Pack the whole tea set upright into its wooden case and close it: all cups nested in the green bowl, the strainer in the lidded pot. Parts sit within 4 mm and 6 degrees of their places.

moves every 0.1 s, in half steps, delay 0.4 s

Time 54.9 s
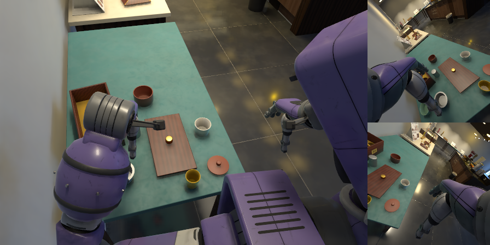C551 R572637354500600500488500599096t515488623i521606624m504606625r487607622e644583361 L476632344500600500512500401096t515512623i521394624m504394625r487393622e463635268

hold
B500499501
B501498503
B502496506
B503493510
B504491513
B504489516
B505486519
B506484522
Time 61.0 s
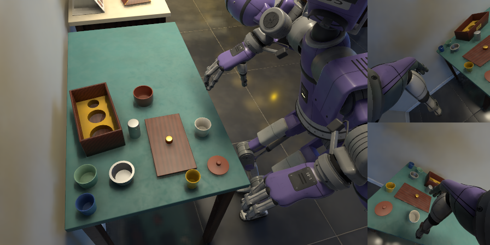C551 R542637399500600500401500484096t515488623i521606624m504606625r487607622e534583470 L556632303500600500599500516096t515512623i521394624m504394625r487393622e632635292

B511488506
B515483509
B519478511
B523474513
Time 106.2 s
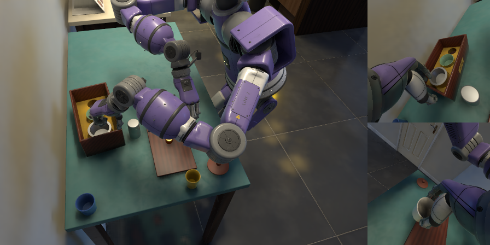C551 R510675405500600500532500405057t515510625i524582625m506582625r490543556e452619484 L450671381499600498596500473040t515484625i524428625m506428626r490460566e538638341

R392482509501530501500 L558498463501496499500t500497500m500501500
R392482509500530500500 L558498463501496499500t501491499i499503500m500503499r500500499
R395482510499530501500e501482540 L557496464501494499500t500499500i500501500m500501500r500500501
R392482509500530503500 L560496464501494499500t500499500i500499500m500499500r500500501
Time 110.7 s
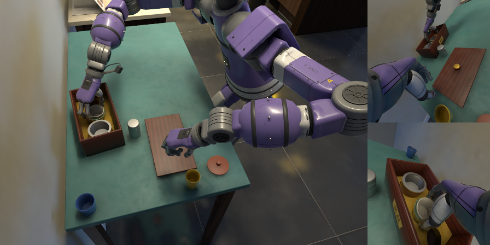C551 R424690413500600499452499412061t516507624i524584625m506582624r490543556e451625506 L510672357500600500595500469027t515474624i524432625m507431625r490460566e600601342

R500498500r500499505 L586546519501536499500
R500484500m500498500r500500504 L557544512500526497500
R499466499 L531536507500514497500
R499446499 L514522503
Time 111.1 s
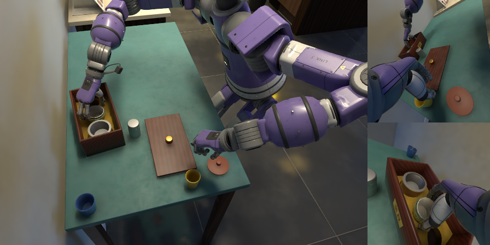C551 R424690413500600499452499412073t516503624i524590625m506592625r490540562e451625506 L534681362499600499581500442027t515474624i524432625m507431625r490460566e614594354

R506436497500496500500t499503500i499496500m500497500
R529438490500488500500t499505500i499493500m500495500 L501500499500502500500
R555448480503480500500t500505500i500493500m500495500
R579468468503474500500t500505500m501495500e498476486
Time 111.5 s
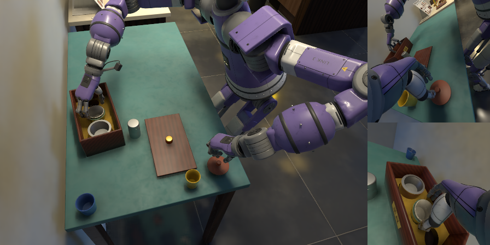C551 R424684413500600499452499412072t516503624i524590625m506590625r490540566e451622507 L543688364500600500573500432027t515474624i524432625m507431625r490460566e616596355

R595482462501472499500t500501500i500499500m501500500e497484473
R599496460501470499500t500505500i500497500m500498500e498494472
R602504461501470499500t500502500i500499500e499500463
R595512462500470500500t500504500i500498500m500497500
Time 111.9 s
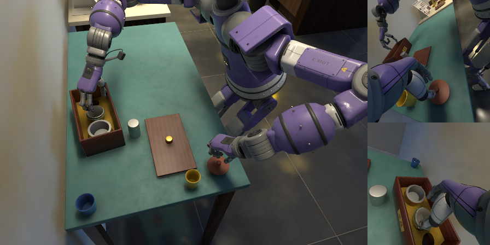C551 R432673410500600500462500408061t515508624i524583625m506585625r490540566e451617507 L543688364500600500573500431027t515474624i524432625m507431625r490460566e616596355

R582522468500474500500t500501500i500501500m500499500
R556526478500482500500
R530528489501490499500t500499500
R512518495
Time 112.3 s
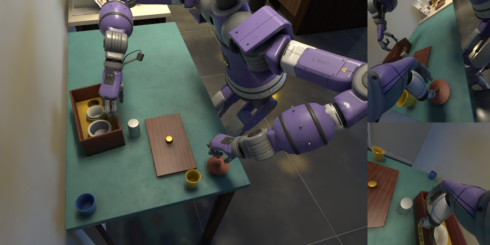C551 R453673402500600501482501402055t515511624i524581625m506583625r490540566e450615501 L543689364500600500573500431027t515474624i524432625m507431625r490460566e616596355

R503508500499498499500
hold
hold
R499514499
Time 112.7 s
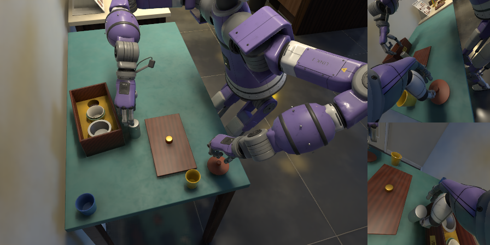C551 R463678398500600501494501400055t515512624i524582625m506582625r490540566e450618495 L543688364500600500573500431027t515474624i524432625m507431625r490460566e616596355

R500530497
R501542499
R500540500
R499536501
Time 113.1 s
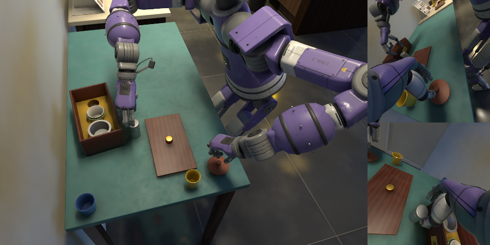C551 R463679398500600501494501400055t515512624i524582625m506582625r490540566e450619495 L543688364500600500573500431027t515474624i524432625m507431625r490460566e616596355

R499526499
R500514500
R500504500
hold
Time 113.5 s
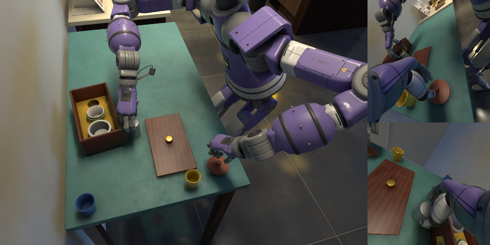C551 R463687398500600501494501400055t515512624i524582625m506582625r490540566e451623494 L543688364500600500573500431027t515474624i524432625m507431625r490460566e616596355

Rt500503500i500497500m500497500
Rt500509500i500492500m500492500
Rt500512500i500488500m500488500
Rt500501500i500499501m500499500
Rt500504499i500499500m500499499r500500499
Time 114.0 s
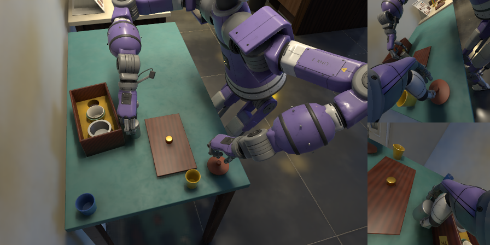C551 R463689398500600501494501400055t515512624i524582625m506582625r490540566e451625494 L543688364500600500573500431027t515474624i524432625m507431625r490460566e616596355

Rt501511498i499496499m500496498r500500497
Rt501518496i499491498m500491497
Rt501516497m500491498r500500497
Rt501516497i499491499r500500497
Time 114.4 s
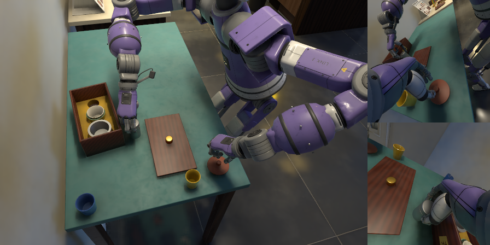C551 R463689398500600501494501400042t515518625i524575626m506575626r490540566e451625494 L543688364500600500573500431027t515474624i524432625m507431625r490460566e616596355

hold
Rr500500497
R500498500
R500492500i499492498r500501497
R500482500
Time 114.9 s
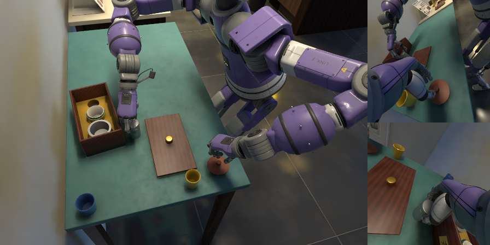C551 R463689398500600501494501400037t515521624i524573625m506573625r490540562e451625494 L543688364500600500573500431027t515474624i524432625m507431625r490460566e616596355

R500468500499504501500
R499456501499508501500r500501499
R497442503500514500500
R496430504500518500500
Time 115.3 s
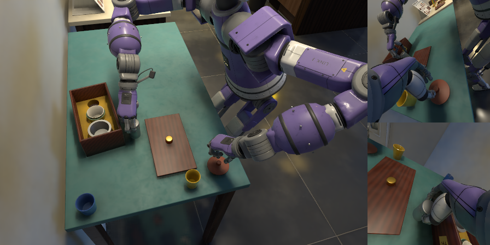C551 R463689398500600501494501400037t515521624i524573625m506573625r490541558e451625494 L543689364500600500573500431027t515474624i524432625m507431625r490460566e616596355

R488416508500524500500
R478408515500528500500
R463416525500530500500e500446524
R447434537500530500500
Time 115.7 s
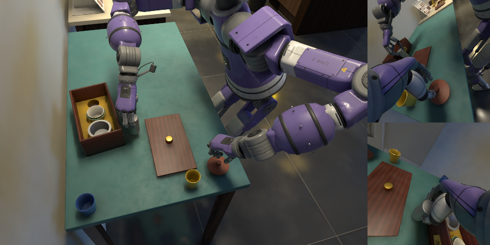C551 R463680398500600500489500401037t515521624i524573625m506573625r490542557e451621495 L543688364500600500573500431027t515474624i524432625m507431625r490460566e616596355

R433464548500530500500
R421488556500530500500
R414500560500532500500
R415504559500532500500
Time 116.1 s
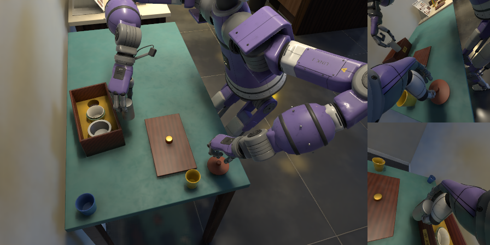C551 R457661402499600500467500406037t515521624i524573625m506573625r490542556e450609501 L543688364500600500573500431027t515474624i524432625m507431625r490460566e616596355

R414504560500532500500
R412506561500532500500
R421506556500528500500
R431510549500524500500
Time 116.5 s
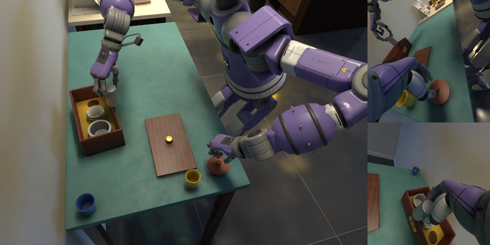C551 R443658412500600499449499414037t515521624i524573625m506573625r490542556e451608509 L543689364500600500573500431027t515474624i524432625m507431625r490460566e616596355

R450514535501516501500e504500516
R471516521501510501500 L500500500
R488510508
hold
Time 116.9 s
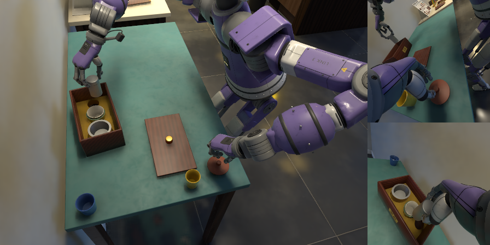C551 R425659425500600499431500427037t515521624i524573625m506573625r490542556e452610518 L543688364500600500573500431027t515474624i524432625m507431625r490460566e616596355

hold
R500498500
R500500500 L500502500
R500512500499500501500 L500514500
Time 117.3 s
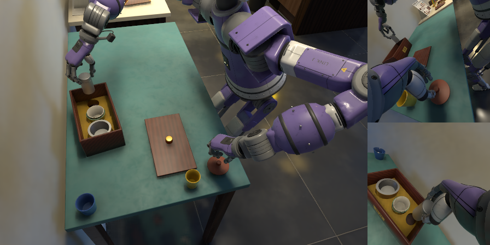C551 R418662430500600500425500434037t515521624i524573625m506573625r490542556e453610520 L543688364500600500573500431027t515474624i524432625m507431625r490460566e616596355

R500526500496500504500 L500530500
R501540501494500505500 L500540500
R503548503495500507500 L500542500
R504550504495500507500 L501534501
R507550505494500508500 L503526500t500498500i500503500m500502500
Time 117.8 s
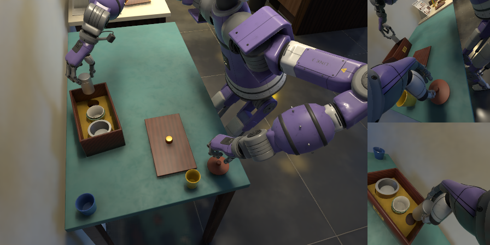C551 R417663430499600499425499433037t515521624i524573625m506573625r490542556e453611520 L543689364500600500573500431027t515474624i524432625m507431625r490460566e615597354

R506542503494500505500 L501514499t500495500i500505500m500504500
R506536503496500504500 Li500505500m500504500
R500522503 Lt500496500i500505500m500504500
R501514501 Lt500496500i500506500m500505500
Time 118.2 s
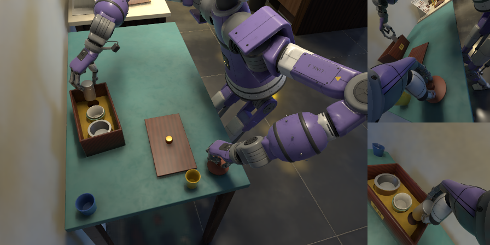C551 R418673430495600496426493434037t515521624i524573625m506573625r490542556e453617522 L543698364500600500573500431027t515474624i524432625m507431625r490460566e612600351

R500506500 L501502499i500507499
R503502500 Li500507499m500505500
R504500502 Lt500501500i500507499m500505500
R503500503 Li499506500m499500500
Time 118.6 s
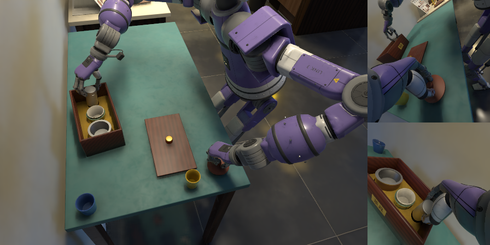C551 R418681431491599493426489434037t515521624i524573625m506573625r490542556e454622524 L543699364500600500573500431017t515469624i524436626m506437625r490460566e611601350

R497502497506500495500 Lt500496499i499501499m500501499
R492504491510500488500 Lt501487496i499503498m500503498r500500498
R491508490512500486500 Lt501482494i499506497m500507497r500500497
R492514494509500489500 Lt502482494i498508497m499508497r500500497
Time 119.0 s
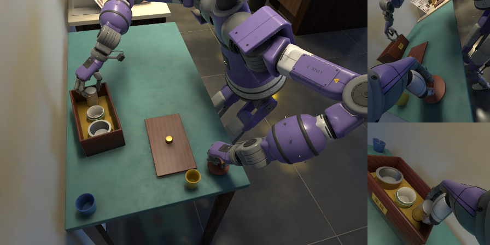C551 R419681431491599493426489434037t515521624i524573625m506573625r490542556e454622524 L543699364500600500573500431012t515469625i524441626m507441625r490460566e612601350

R494516497 Lt501483495r500500497
R497518497501500499500 Lr500500497
R500518497 Lr500500497
R500514500 Lr500500497
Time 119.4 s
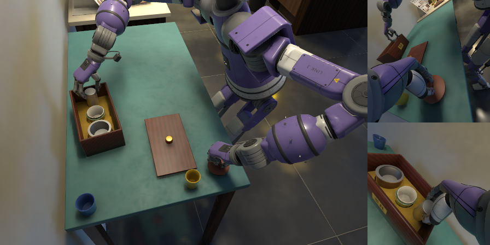C551 R418683430498600498425497433037t515521624i524573625m506573625r490542556e453621520 L543699364500600500573500431010t515467624i524442625m506441625r490460565e612601350

R500508500
Lr500499497
hold
hold
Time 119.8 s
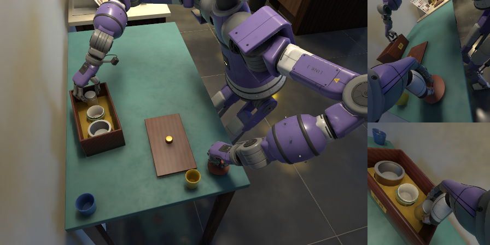C551 R417687430500600501425501433037t515521624i524573625m506573625r490542556e453623518 L543699364500600500573500431009t515466624i523442625m506442625r490460560e612601350

Rt500508498i500496499m500496499 Lr500499499
Rt500501500i500499500m500499500
Rt500499500i500501500m500501500
Rt500499500i500502500m500502500 Lr500499499
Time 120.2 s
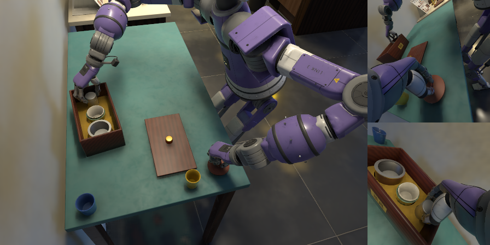C551 R417687430500600501425501433037t515521624i524573625m506573625r490542556e453623518 L543699364500600500573500431009t515466624i523442625m505442625r490459557e612601350

Rt500498500i500502500m500502500
Rt500498500i500503500m500503500
Rt500495500i500504500m500504500r500499503
Ri500504500r500499505
Rm500502500r500499505
Rm500501500r500499506
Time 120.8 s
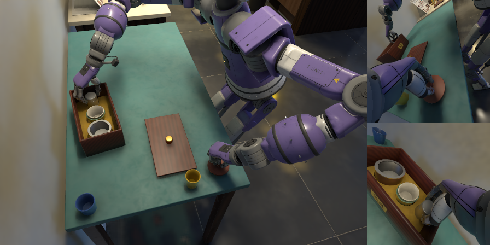C551 R417687430500600501425501433042t515518624i524575625m506575625r490542556e453623518 L543699364500600500573500431009t515466624i523442625m505442625r490457556e612601350

L500498500
L500488500
Rr500500501 L497474500
Rr500500501 L494460500500498500500
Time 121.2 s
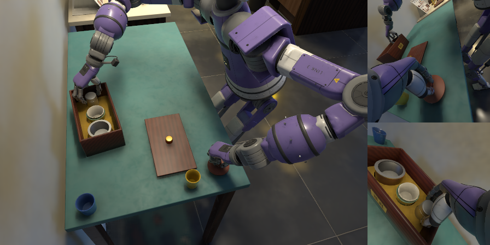C551 R417687430500600501425501433051t515514624i524580625m506579625r490541563e453623518 L543699364500600500573500431009t515466624i523442625m505442625r490457556e612601350

L483450499
L466442499500496500500
R500492500 L443442498500494500500
R500476500 L422444498500494500500
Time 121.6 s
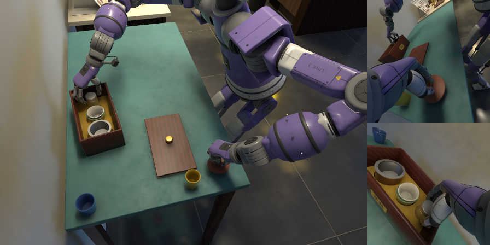C551 R417687430500600501425501433051t515513624i524580625m506579625r490540565e453623518 L542695364500600500573500431009t515466624i523442625m505442625r490457555e612600351

R498454504e498468504 L404450499500494500500
R497442508500502500500e500464508 L397462497500494500500
R489440529500508500500 L392470498501494501500
R482452563500516500500 L391476499501492501500
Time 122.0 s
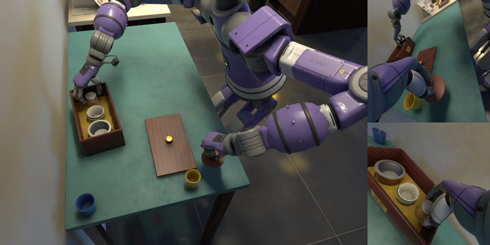C551 R417686430500600501425501433051t515513624i524580625m506579625r490540566e453622518 L534684364500600500575500434009t515466624i523442625m505442625r490457555e613597352

R473462589500520500500 L390482501500492500500
R468476605500522500500 L388486502500492500500
R465484610500522500500 L388488502499492501500
R464490612500522500500 L387490504499494501500
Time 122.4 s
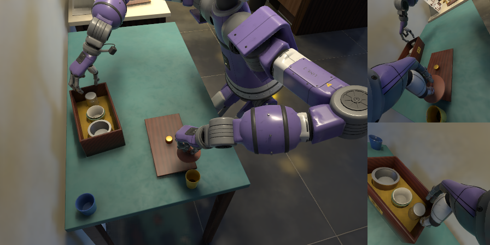C551 R416675434500600500423500436051t515513624i524580625m506580625r490540566e453616521 L512676363500600500578500437009t515466624i523442625m505442625r490457555e601604342

R467492609500522500500 L388492508499494501500e391550491
R470496601501522499500 L389492512499494501500t500485495i499507498m500509496e392536498
R475496582501516499500 L392490515499494501500
R480498561500510500500 L390492519499492501500
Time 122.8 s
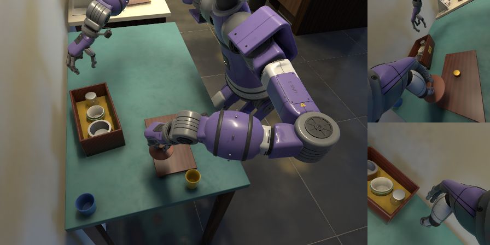C551 R409670456500600500414500449051t515513624i524580625m506580625r490540566e459614536 L488673363501600500581499441009t515466624i523442625m505442625r490457555e581618335

R489496535500506500500 L394490526499492501500
L398490537499494501500
L406488551500494503500
L414488566500494503500
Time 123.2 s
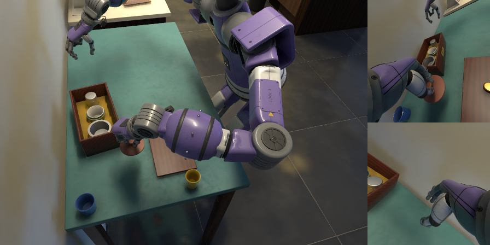C551 R403668475500600500408500461051t515513624i524580625m506580625r490540566e466614548 L465671366501600500584499445009t515466624i524442625m506442625r490457555e558628334

L432494576499494501500e423498538
L447500584499494501500e433498537
L464512571e453504529
L482524546
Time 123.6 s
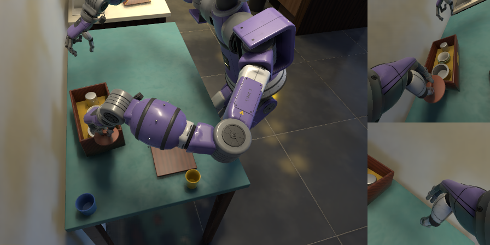C551 R402668478500600500407500463051t515513624i524580625m506580625r490540566e467614550 L444669375501600501586500449009t515466624i524442625m506442625r490457555e536631340

L493520520501498501500
hold
hold
L500500500
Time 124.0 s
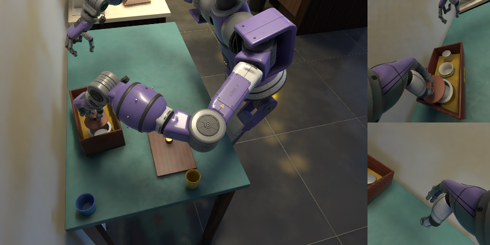C551 R402668478500600500407500463051t515513624i524580625m506580625r490540566e467614549 L434670390501600500588499452009t515466624i524442625m506442625r490457555e522632348

hold
L500506500
L501518499499500501500
L501528499
L501532499500500503500
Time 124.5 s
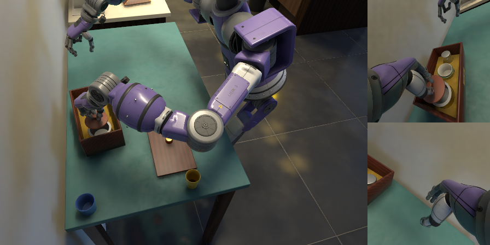C551 R402668478500600500407500463051t515513624i524580625m506580625r490540566e467614550 L433672392500600501588500453009t515466624i524442625m506442625r490457555e521633349

L500532500
L500526500
L500522500
L500518500
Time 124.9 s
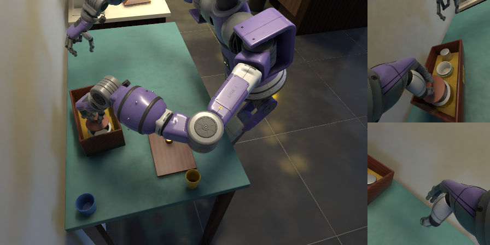C551 R402668478500600500407500463051t515513624i524580625m506580625r490540566e467614550 L433677392499600500588501453009t515466624i524442625m506442625r490457555e522636349

L500516500
L500512500
L500510500
hold
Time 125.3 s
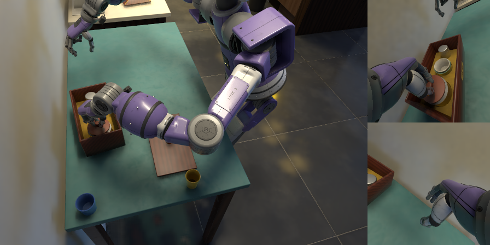C551 R402668478500600500407500463051t515513624i524580625m506580625r490540566e467614550 L433682391499600500588501453009t515466624i524442625m506442625r490457555e522638349

hold
Lt501488496i499505498m500507496
Lt500496499i500502500m500502499
Lt500501500i500499500m500499500
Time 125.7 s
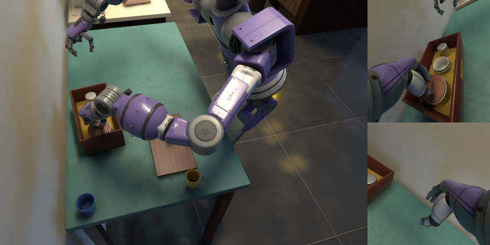C551 R402668478500600500407500463051t515513624i524580625m506580625r490540566e467614550 L433684391499600500588501453009t515466624i524442625m506442625r490457555e523639349

Lt500501500i500498500m500499500
Lt500501500i500498500m500498500
Lt500502500i500497500m500498500
Lt500506500i500493500m500494500r500501502
Lt500509500i500489500m500492500r500501505
Lt500509500i500492500r500503506
Lt500507500i500497500r500502506
L500496500t500501500r500501505
L500484500t500498500m501500500
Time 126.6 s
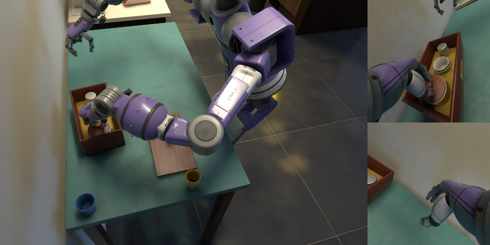C551 R402668478500600500407500463051t515513624i524580625m506580625r490540566e467614550 L433684391499600500588501453017t515470624i524438625m506437625r490457556e523639349

L500468497r500500502
L501456486500494500500t500498500
L501454472500486500500t500503500i500497500m500496500r500500501
L502466446500476500500t500509500i500491500m500491500
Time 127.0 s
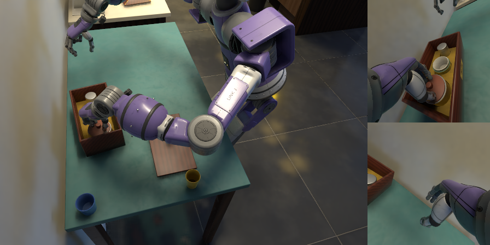C551 R402668478500600500407500463051t515513624i524580625m506580625r490540566e467614550 L433684391499600500588501453033t515479624i524431625m506431625r490460564e523639349

L503480427501468499500t500514500i500486500m500486500e526480479
L502490417501464499500t500515500i500485500m500485500
L501494412500462500500
L504502412500462500500
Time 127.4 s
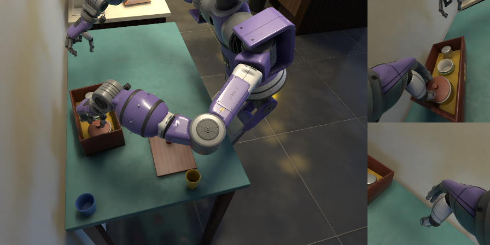C551 R402668478500600500407500463051t515513624i524580625m506580625r490540566e467614550 L434676389499600500590501457031t515477624i524430625m507430625r490460566e523636348

L504504412500460500500
L502506414500462500500
L502506411500462500500
L502508411499462499500
